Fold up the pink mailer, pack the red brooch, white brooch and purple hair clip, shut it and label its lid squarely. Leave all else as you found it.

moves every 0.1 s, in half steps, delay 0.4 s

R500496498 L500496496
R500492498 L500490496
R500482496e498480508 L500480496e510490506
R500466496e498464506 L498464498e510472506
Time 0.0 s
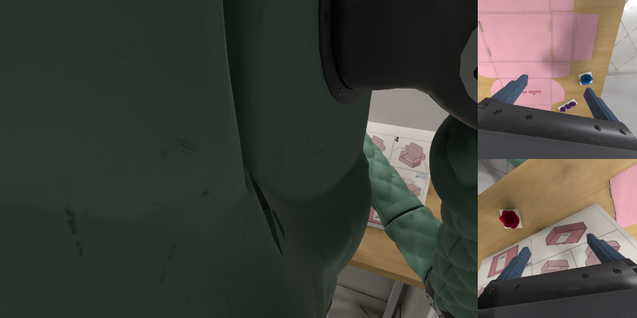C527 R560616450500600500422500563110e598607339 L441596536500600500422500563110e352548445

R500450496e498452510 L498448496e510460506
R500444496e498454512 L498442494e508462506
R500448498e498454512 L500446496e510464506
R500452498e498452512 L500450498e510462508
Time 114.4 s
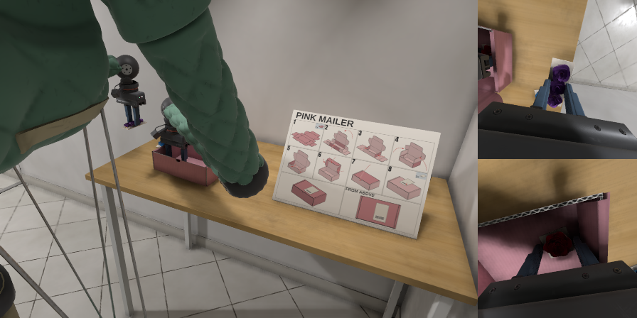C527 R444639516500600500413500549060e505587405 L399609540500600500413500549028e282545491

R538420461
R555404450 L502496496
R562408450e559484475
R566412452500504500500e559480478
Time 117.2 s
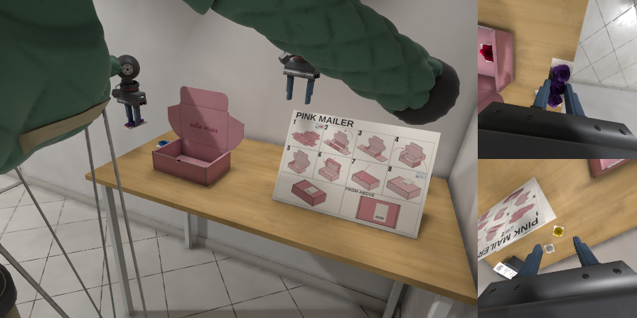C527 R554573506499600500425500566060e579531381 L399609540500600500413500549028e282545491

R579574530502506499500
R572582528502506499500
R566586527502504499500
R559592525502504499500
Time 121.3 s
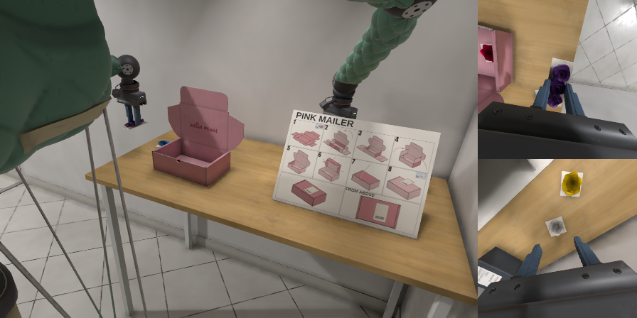C527 R594612522500600500432500574063e579486415 L399609540500600500413500549028e282544491

hold
R502504496
R502538496e485570514
R499576496e482618509
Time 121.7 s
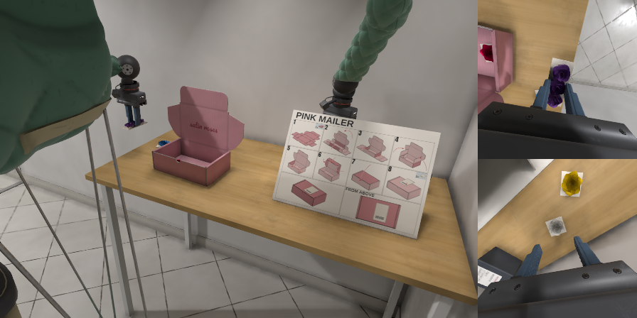C527 R594612522500600500432500574063e576479421 L399609540500600500413500549028e282545491

R500602493e474640505
R501600492e465626517
R501582492
R499558496502500499493
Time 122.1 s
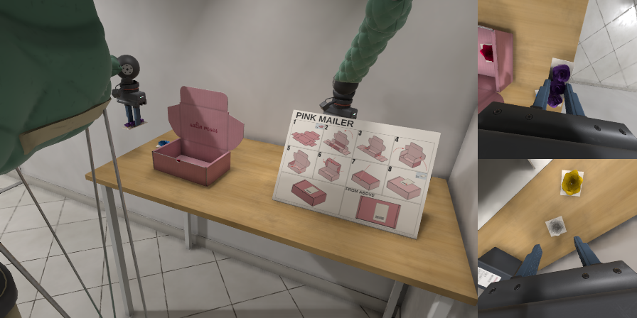C527 R594614522500600500432500574063e576482421 L399609540500600500413500549028e282544491

R499534498
R498522497
R499508498
R499500498
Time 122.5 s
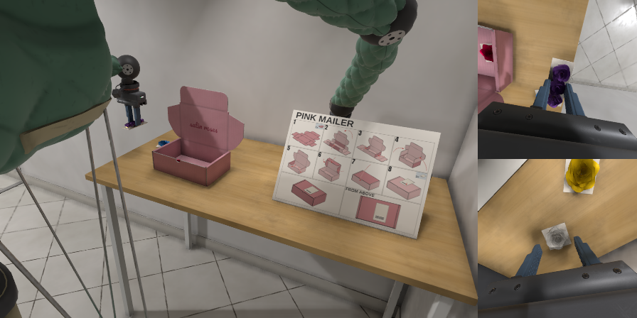C527 R594635521499600500432500574063e572503420 L399609540500600500413500549028e282544491

hold
R500496497500500500476
hold
hold
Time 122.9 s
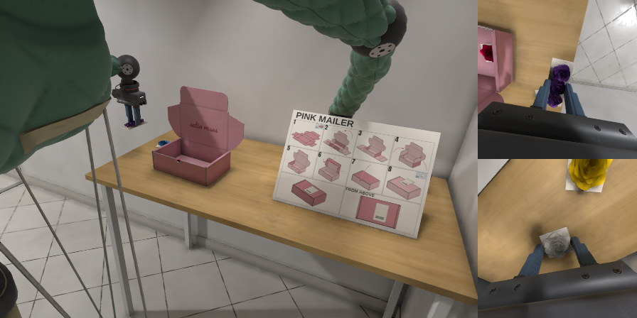C527 R594640521500600500432500574056e570508422 L399609540500600500413500549028e282544491

hold
hold
hold
hold
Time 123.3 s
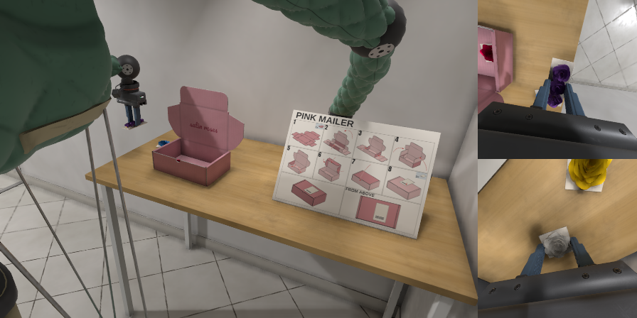C527 R594641521500600500432500574047e570508422 L399609540500600500413500549028e282544491

hold
hold
hold
hold
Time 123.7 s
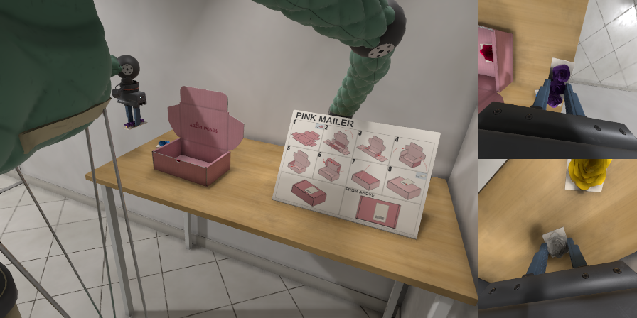C527 R594641521500600500432500574037e570508422 L399609540500600500413500549028e282544491

hold
R499494496
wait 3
R500484497
R499468498
R493432498e508464504
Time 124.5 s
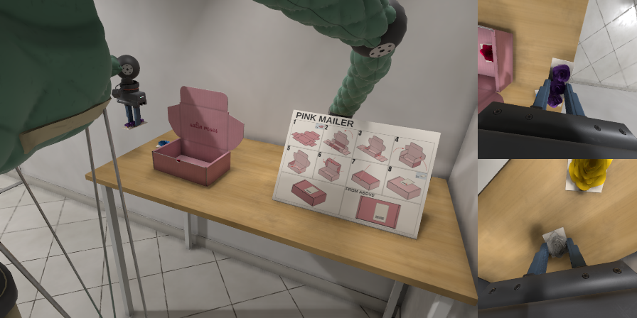C527 R594640521500600500432500574035e570508421 L399609540500600500413500549028e282544491

R485400497e519436495
R475380497500498500500e524428489
R460384493500494500500e522432486
R443394491500492500500e515434491
R430402488498492501500
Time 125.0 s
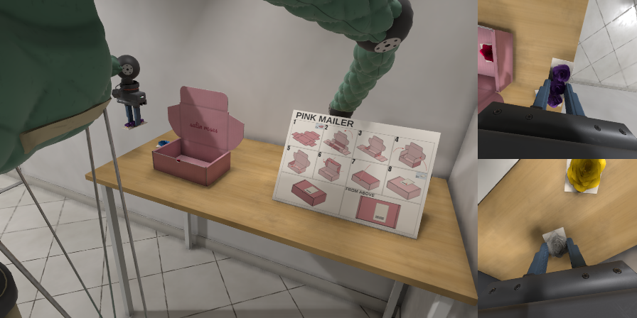C527 R594635521500600500432500574035e573503420 L399609540500600500413500549028e282544491

R421412485498494501500
R413422481498494501500
R405432475498494501500e509484483
R401436473500492500500e508490484 Le513504507
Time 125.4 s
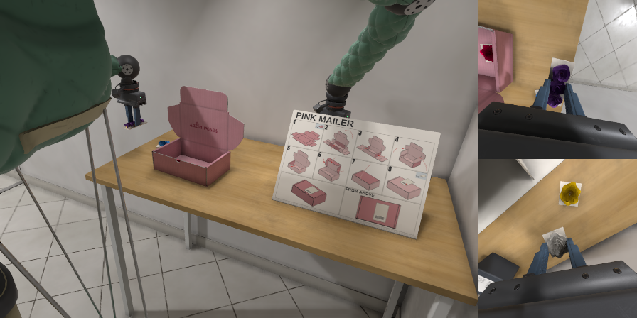C527 R586612520500600501430500572035e580484414 L399609540500600500413500549028e282544491

R400446468500492500500e504486495
R396446469500494500500e496474508
R392460467498494501500e492480516
R392462467498492501500
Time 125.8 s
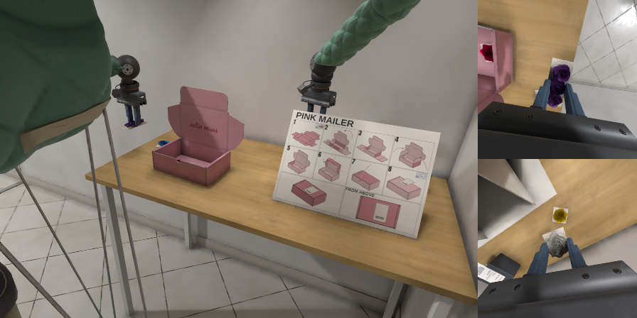C527 R569596517500600500427500568035e583473408 L399609540500600500413500549028e282545491

R389466467498492501500
R390472466498494501500
R389478467500494500500e482492536
R388482470500494500500e477492545
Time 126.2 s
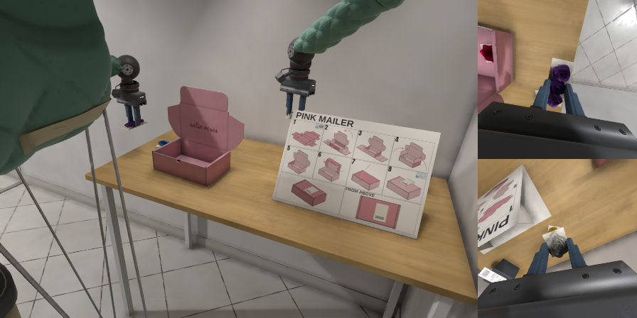C527 R548586510500600500424500565035e585468405 L399609540500600500413500549028e282544491

R386490474500492500500e473498554
R387502478500492503500e469508559
R388514482500494503500
R389530484498494501500
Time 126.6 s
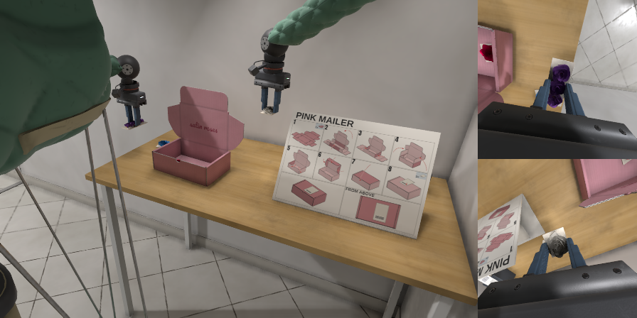C527 R525580504501600500421500561035e583464408 L399609540500600500413500549028e282544491

R400546491500494500500
R406562496501492502500e450552576
R420580501501492502500e448560573 Le509508505
R437590503500494500500e447566566
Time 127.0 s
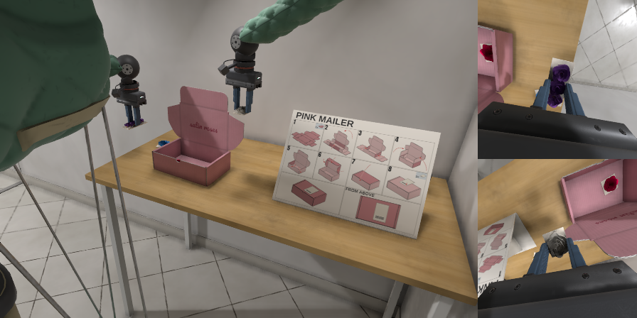C527 R502581499500600500418500557035e577463418 L399609540500600500413500549028e282544491

R451602502500494500500e450576556
R464606505501494502500e454580545
R475608504
R484612502502498499500
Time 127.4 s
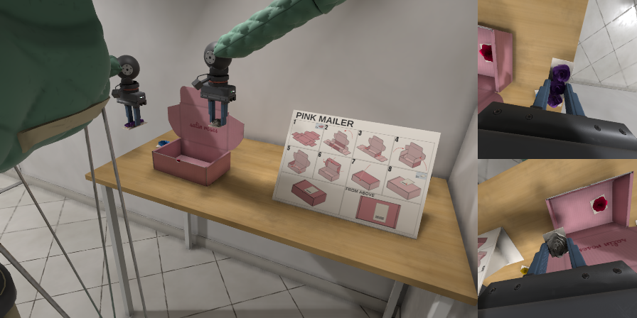C527 R483593499500600500415500552035e568472432 L399609540500600500413500549028e282544492

R491610502e460586520
R494608499e461578518
R498578497501500502500e470556513
R499546496501500502525e480538507
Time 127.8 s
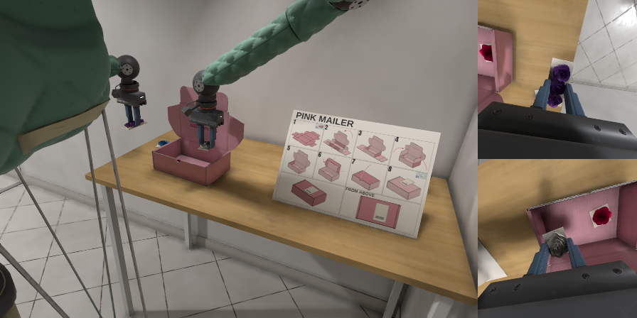C527 R474616500500600499413500549035e559487441 L399609540500600500413500549028e282544492

R502514499e490520503
hold
hold
hold
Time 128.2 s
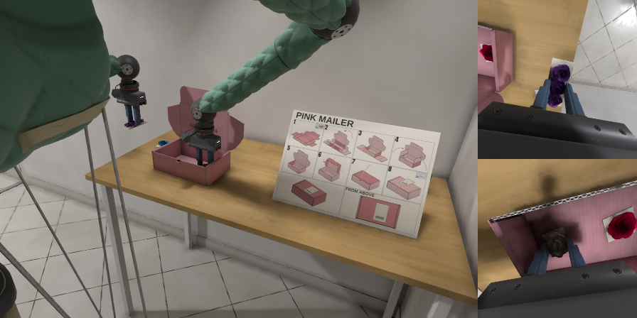C527 R472637500500600499413500549035e553502444 L399609540500600500413500549028e282544492

hold
hold
hold
hold
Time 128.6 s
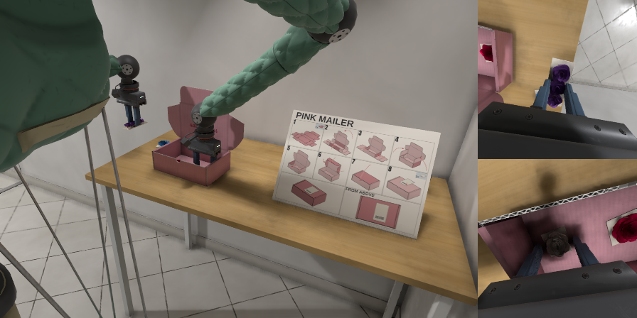C527 R472639501500600500413500549060e552503444 L399609540500600500413500549028e282544492

hold
hold
hold
R502498496
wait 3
R490456503502500499495 L531478474
R478412507503500498491e501452514 L563462451
R480388507511500494500e507434512 L589466439
R496392498515500491496e512436503 L596484441
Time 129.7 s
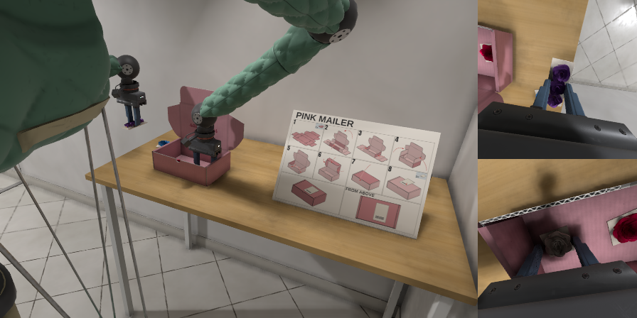C527 R473639500500600500413500549060e552503444 L399609540500600500413500549028e282544492

R523396485519500488500e533436480 L607500446
R547410469519500488496e545440463 L607514458
R567430453521500489500e559458439 L604528461
R579446442521500489495e575492410 L601542460
